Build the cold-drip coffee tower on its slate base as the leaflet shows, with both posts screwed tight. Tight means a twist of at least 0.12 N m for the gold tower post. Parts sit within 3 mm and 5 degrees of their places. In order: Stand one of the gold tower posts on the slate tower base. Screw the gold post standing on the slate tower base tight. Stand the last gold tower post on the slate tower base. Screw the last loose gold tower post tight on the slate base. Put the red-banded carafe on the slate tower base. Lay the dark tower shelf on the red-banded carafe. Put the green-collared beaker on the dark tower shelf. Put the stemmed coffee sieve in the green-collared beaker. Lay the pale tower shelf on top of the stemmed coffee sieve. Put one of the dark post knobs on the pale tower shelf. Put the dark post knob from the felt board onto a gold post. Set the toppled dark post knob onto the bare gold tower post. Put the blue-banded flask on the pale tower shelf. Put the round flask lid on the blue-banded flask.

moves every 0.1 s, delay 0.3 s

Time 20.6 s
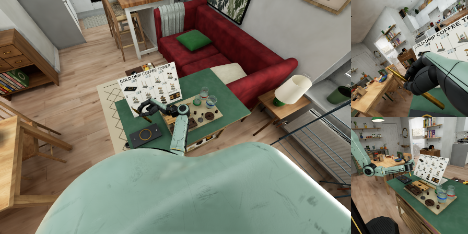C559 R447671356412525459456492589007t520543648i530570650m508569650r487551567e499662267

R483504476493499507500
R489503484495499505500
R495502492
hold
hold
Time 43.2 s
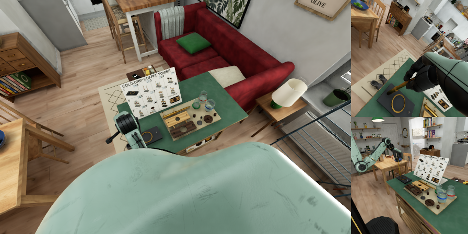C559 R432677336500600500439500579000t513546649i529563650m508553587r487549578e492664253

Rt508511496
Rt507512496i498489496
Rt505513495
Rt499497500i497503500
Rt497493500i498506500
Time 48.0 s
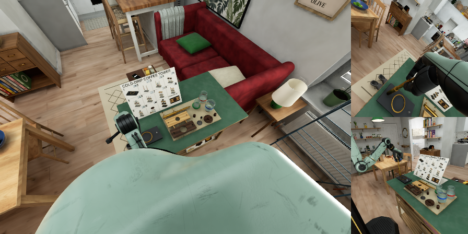C559 R432677337500600500439500579000t520542648i521570650m508553584r487549575e492664253

hold
hold
hold
hold
hold
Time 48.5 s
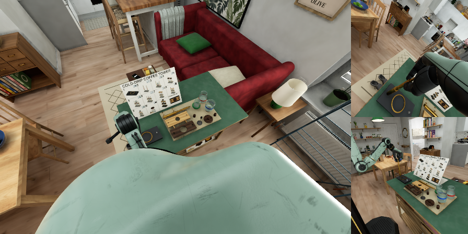C559 R432677337500600500439500579000t520542648i521570650m508553579r487550570e492664253

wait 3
Rt501508498i501492498m500500501r500500501
Rt500497500i500504500m500500503r500500502
Rt498495500i501505500m500500504r500499503
Rt494497500i505503500m500500504r500499503
Rt490501500i510499500r500500503
Rt488506500i511495500m500500502r500500503
Rt492507500i508493500m500500502
Rt499508500i501492499
Rt507511499i496489497r500500501
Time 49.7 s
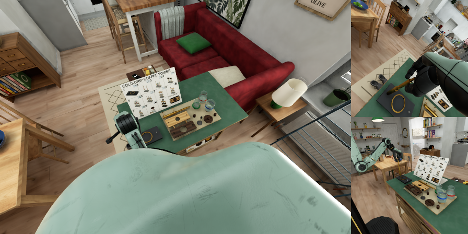C559 R432677337500600500439500579003t510540649i531572650m508553584r487549575e492664253

Rt511512498i494487496m500500501
Rt512508499i496493498r500500501
Rm500500501
Rt512508498i497494497r500500501
Rt512509497i496493497
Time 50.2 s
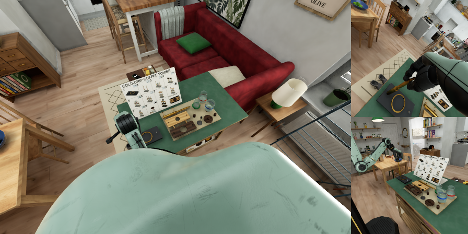C559 R432677337500600500439500579000t509547649i531563650m508553586r487549577e492664253

Rt513510496i496493496m500500501
Ri496492496
Rt512512496i497491496
Rt510513495
Rt509514495i499488496
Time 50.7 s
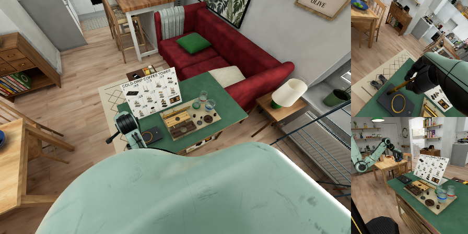C559 R432677337500600500439500579000t514543649i526567650m508552587r487549578e492664253

Rt502498500i497502500
Rt500495500i498505500
Rt498494500i499506500
Rt495496500i502503500
Rt491500500i508500500
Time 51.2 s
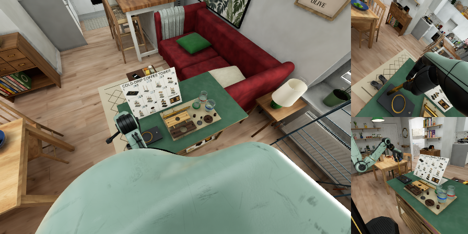C559 R432677337500600500439500579002t522541649i521571650m508552587r487549578e492664253

Rt487505500i512496500
Rt488507500i511494500
Rt495508500i505493500r500500501
Rt504510499i498490498
Rt510513498i494487496
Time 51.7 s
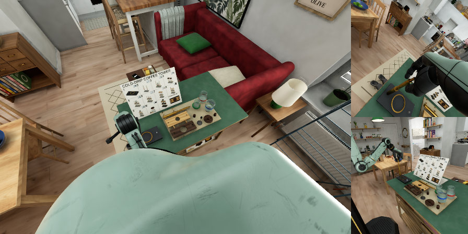C559 R432677337500600500439500579001t508541649i533570651m508553588r487549578e492664253

Rt513508499i495491497
hold
Ri497494497
Rt510508498i496493497
Rt511509497
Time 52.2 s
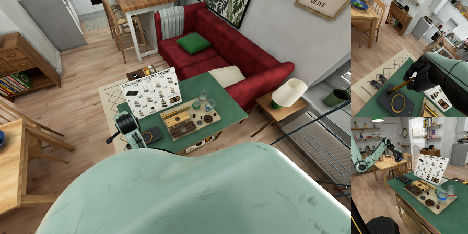C559 R432677337500600500439500579000t511547649i531563650m508553588r487549579e492664253

Rt511510496i496492496
Rt511512495i496491496
hold
Rt507514495i498489496
Rt501499500i498502500
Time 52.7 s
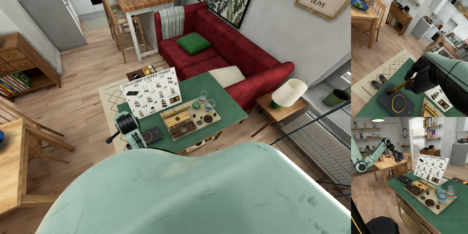C559 R432677337500600500439500579000t516543649i526567650m508552587r487549579e492664253

Rt499496500i498504500m500501502
Rt499494500i499506500
Rt497495500i500504500
R500501500t492498500i505501500
Rt487503500i510497500
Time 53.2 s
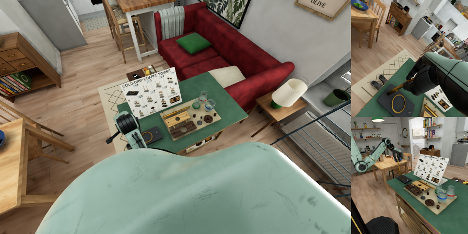C559 R432677337500600500439500579002t522541649i521571650m508553587r487549579e492664253

Rt487507500i512494500
Rt492508500i508493500
Rt501509499i501491498
Rt508512498i495488497
Rt511512498i494487496
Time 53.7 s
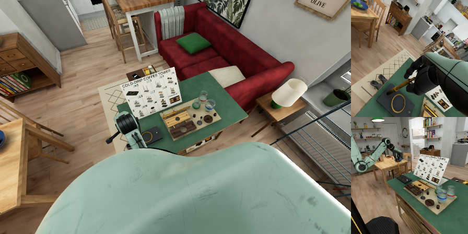C559 R432677337500600500439500579001t507542649i533570651m508553588r487549579e492664253

Rt512507499i496493498
Ri497494498
Rt512508498i496494497
Rt512509497i496493496
Rt512510497i496492496
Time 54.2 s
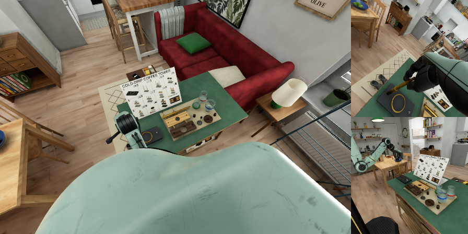C559 R432677337500600500439500579000t510546649i530563650m508553588r487549579e492664252

Rt512511496i496491496
Rt512512496
hold
Rt508514495i500488496
Rt502498500i498503500
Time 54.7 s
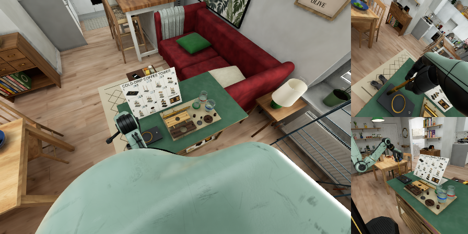C559 R432677337500600500439500579000t517542649i524568650m508553588r487549579e492664252

Rt501495500i498505500
Rt500495500i499505500
Rt495497500i503503500
Rt490501500i509499500
Rt486505500i512495500
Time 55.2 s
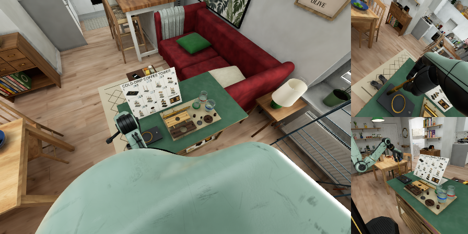C559 R432677337500600500439500579004t521539649i521572650m508553588r487549579e492664252

Rt489507500i510493500
Rt497509499i503492499
Rt506511499i497490498
Rt511513498i494487496
Rt512508499i495492497
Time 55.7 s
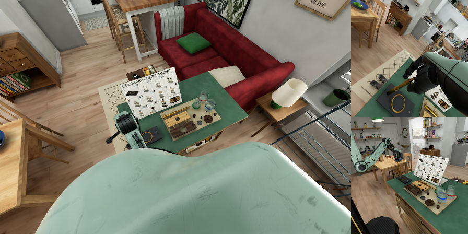C559 R432677337500600500439500579000t506543649i534568651m508553588r487549579e492664252

hold
Rt512507498i497494497
Ri497493497
Rt512509497i496492497
Rt512511496i496492496
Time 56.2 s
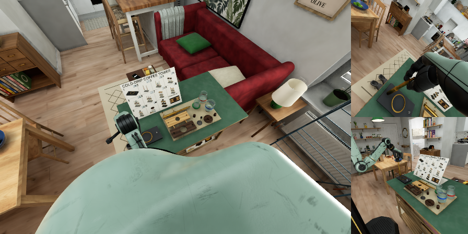C559 R432677337500600500439500579000t510546649i529564650m508553588r487549579e492664252

Rt512512496i496491496
Rt511513495
Rt509514495i499488496
Rt503499500i498502500
Rt501496500i499504500
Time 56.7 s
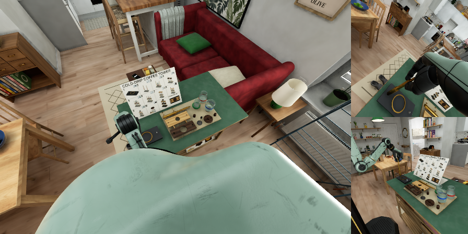C559 R432677337499600500439500579000t518543649i523568650m508553587r487549579e493664253

Rt499494500i499505500
Rt496496500i501503500
Rt491499500i506501500
Rt487504500i511497500
Rt488507500i512494500
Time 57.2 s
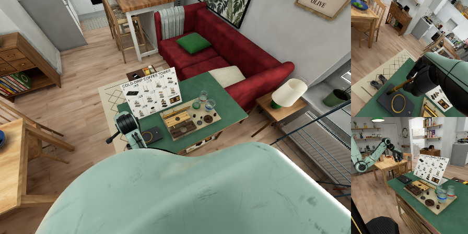C559 R432677337500600500439500579006t520538649i521574651m508553588r487549579e492664252

Rt494508499i507493499
Rt502510499i499491498
Rt509512499i494488497
Rt511512498i494487496
Rt512507499i497493498
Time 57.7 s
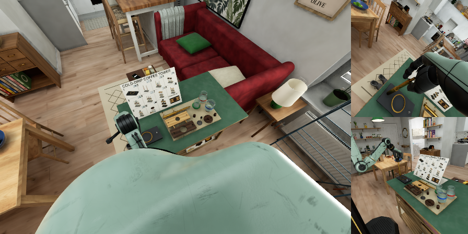C559 R432677337500600500439500579000t506545648i535567650m508553588r487549579e492664252

Ri497494498
Rt511506498i497494497
Rt512508497i496493496
Ri496492496
Rt512510496i496491496
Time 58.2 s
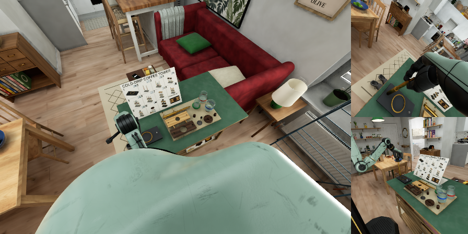C559 R432677337500600500439500579000t511546649i529564650m508553588r487549579e492664252

Rt511512496i497490496
hold
Rt509514495
Rt503498499i499503500
Rt501495500i498506500
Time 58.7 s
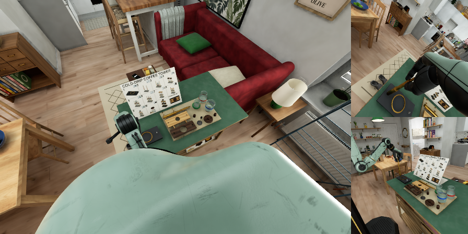C559 R432677337500600500439500579000t517542649i523568650m508553588r487549579e492664252

Rt499495500i499505500
R500501500t494497500i504503500
Rt489502500i510498500
Rt486506500i512494500
Rt491508500i509493500
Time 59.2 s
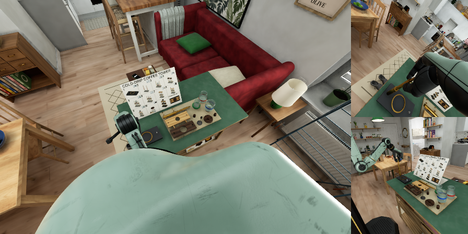C559 R432677337500600500439500579006t520538649i521574650m508553588r487549579e492664252

Rt499509500i502492499
Rt507511499i496489497
Rt511512498i494487496
Rt512508499i496493498
hold
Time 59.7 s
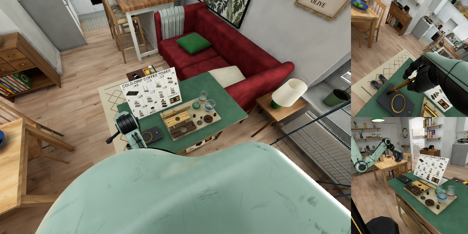C559 R432677337500600500439500579000t507546649i534565650m508553588r487549579e492664252

Rt512507498i497494497
Rt512508497i496493496
Rt513509496i496493496
Rt513511496i496492496
Ri496491496
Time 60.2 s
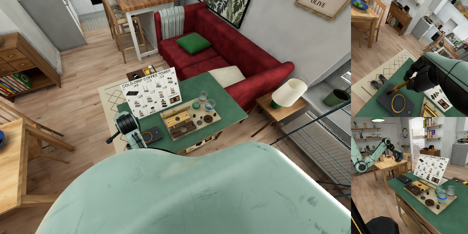C559 R432677337500600500439500579000t511545649i529564650m508553588r487549579e492664252

Rt510513496
R500500500
Rt503499500i498502501
Rt501495499i498505500
Rt500494500i498505500
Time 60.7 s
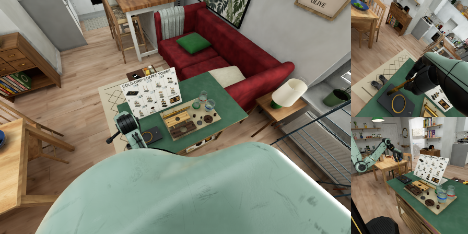C559 R432677337499600500439500579000t520543649i523569650m508553587r487549579e493664252

Rt496496500i502503500
Rt491500500i508500500
Rt487505500i512496500
Rt488508500i511494500
Rt495508500i504493500
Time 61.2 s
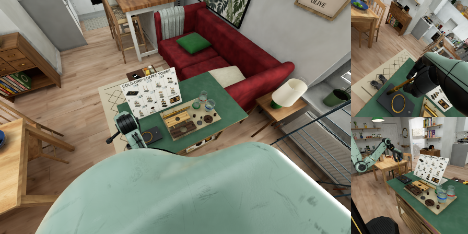C559 R432677337500600500439500579007t517537649i525574651m508553588r487549579e492664252

Rt504510499i498490498
Rt510512498i494487496
Rt513508499i495491497
hold
Ri497494497
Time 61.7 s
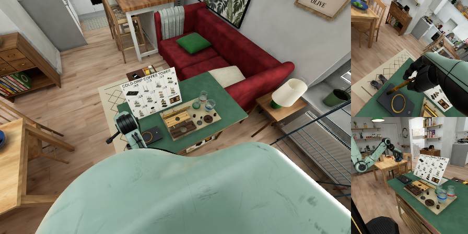C559 R432677337500600500439500579000t508547649i532563650m508553588r487549579e492664252

Rt511508498i496493497
Rt512509497
Rt512510496i496492496
Rt512512496i496491496
Rt511513495
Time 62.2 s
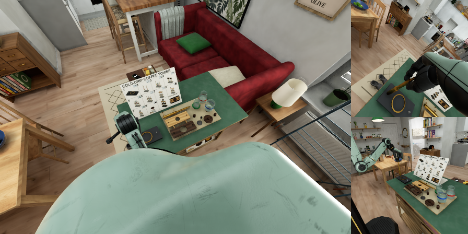C559 R432677337500600500439500579000t511545649i528565650m508553588r487549579e492664252

hold
Rt502499499i498502500
Rt499496500i498504500
Rt498494500i498506500
Rt497495500i500504500
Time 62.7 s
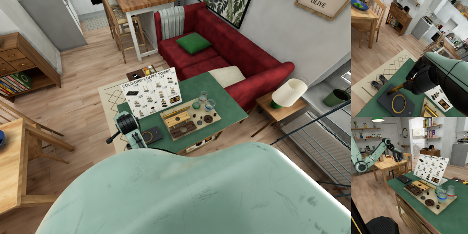C559 R432677337499600500439500579000t522543648i523569651m508553587r487549579e493664252

R500501500t493498500i506501500
Rt488503500i511497500
Rt487507500i512494500
Rt492508500i507493500
Rt500509499i500491498
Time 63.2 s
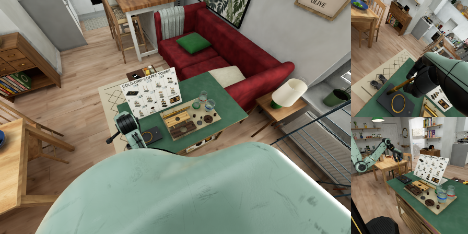C559 R432677337500600500439500579007t517537648i525574651m508553588r487549579e493664252

Rt508511499i495488497
Rt511512498i494487496
Rt512508499i497493498
Ri497494498
Rt512507498i497493497
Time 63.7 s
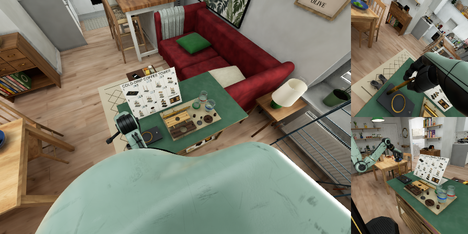C559 R432677337500600500439500579000t509547649i531563650m508553588r487549579e492664252

Rt511508497i496493496
Rt512509497i496492496
Rt512511496i496491496
Ri496490496
Rt509513495
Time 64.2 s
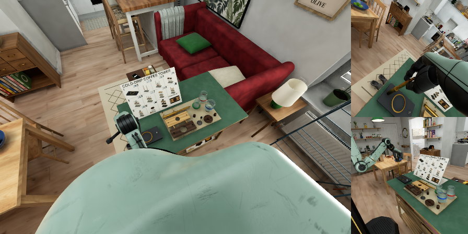C559 R432677337500600500439500579000t513544649i528566650m508553588r487549579e492664252

hold
Rt500497500i499503500
Rt498494500i498506500
Rt498494500
Rt494496500i503503500
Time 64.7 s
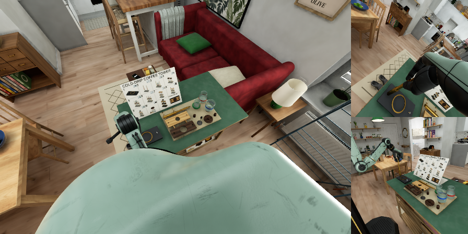C559 R432677337499600500439500579000t523543648i522569650m508553587r487549579e493664252

Rt489501500i509499500
Rt486505500i512495500
Rt489507500i510493500
Rt497509500i503492499
Rt506511499i497489498
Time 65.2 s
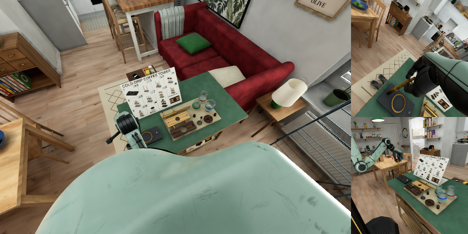C559 R432677337500600500439500579006t513538649i528573651m508553588r487549579e493664252

Rt511513498i494487496
Rt512507499i495492498
hold
Rt512507498i497493497
Rt512509497i497492496
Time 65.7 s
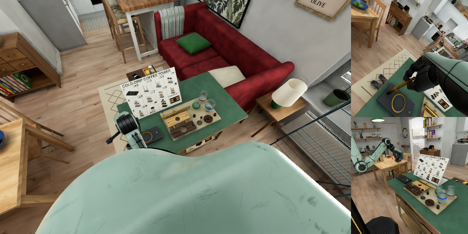C559 R432677337500600500439500579000t509547649i531563650m508553588r487549579e492664252

Ri497492496
Rt512511496i496491495
Rt512512496i496490496
hold
hold
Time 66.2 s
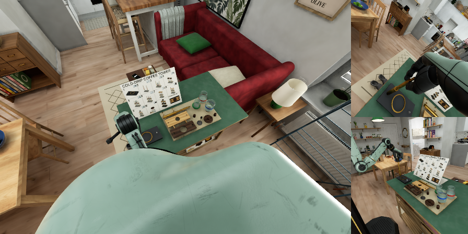C559 R432677337500600500439500579000t513544649i527567650m508553588r487549579e493664252

Rt502499500i498501500
Rt501496500i498504500
Rt501494500i499505500
Rt498496499i502503499
Rt492499500i507501500
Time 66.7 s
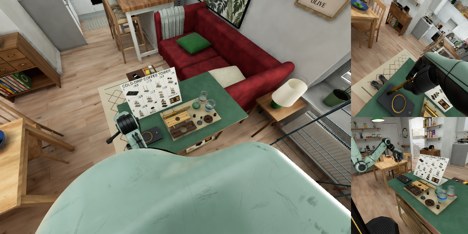C559 R432677337500600500439500579001t520542649i522570651m508553588r487549579e493664252

Rt487504500i511497500
Rt487507500i511494500
Rt494508499i506492499
Rt502510499i499490498
Rt510512499i495488497
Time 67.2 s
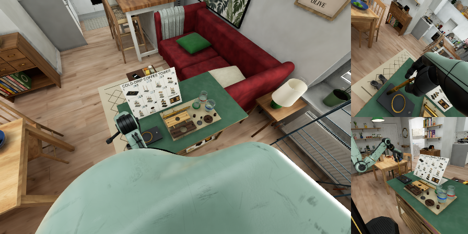C559 R432677337500600500439500579002t508541649i532571651m508553588r487549579e493664252

Rt511512498i494488496
Rt511507499i496494498
R499501500t512507499
Rt512507498i497494497
Rt512509497i496493496
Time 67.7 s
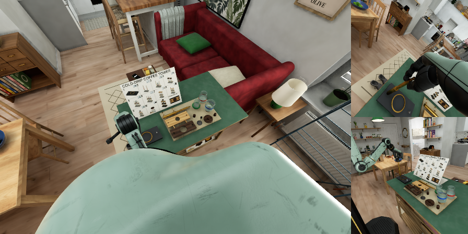C559 R432677337500600500439500579000t509547649i531563650m508553588r487549579e492664252

Rt513510496i496492496
Ri496491496
Rt512512496i497490496
hold
hold
